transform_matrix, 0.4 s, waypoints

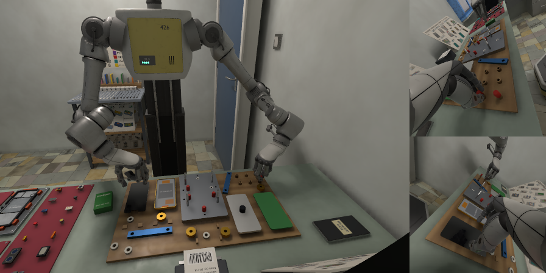R 492 -95 79, 0 2 -100, 6 100 2, 33, tips 13 16 134, 16 85 136, 6 47 80, -11 43 71. L 476 387 41, 3 -5 -100, -50 86 -6, 4, tips 17 -40 134, 25 -59 135, 6 -61 135, -11 -44 66. Base. Camera 1088 63 544, -88 14 -45, 15 99 1
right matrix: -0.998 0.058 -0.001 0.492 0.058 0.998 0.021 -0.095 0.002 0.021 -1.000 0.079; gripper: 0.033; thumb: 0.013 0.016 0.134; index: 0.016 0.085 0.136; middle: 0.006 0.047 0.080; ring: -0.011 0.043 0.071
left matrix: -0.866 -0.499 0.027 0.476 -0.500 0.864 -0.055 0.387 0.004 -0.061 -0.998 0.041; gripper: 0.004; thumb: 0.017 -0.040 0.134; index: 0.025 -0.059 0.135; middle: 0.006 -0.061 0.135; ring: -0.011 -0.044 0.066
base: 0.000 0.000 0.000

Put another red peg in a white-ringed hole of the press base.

right index: 0.016 0.085 0.135
left matrix: -0.866 -0.499 0.028 0.468 -0.500 0.864 -0.055 0.341 0.003 -0.061 -0.998 0.066; gripper: 0.000; thumb: 0.017 -0.052 0.130; index: 0.024 -0.052 0.132; middle: 0.006 -0.054 0.132; ring: -0.011 -0.045 0.061
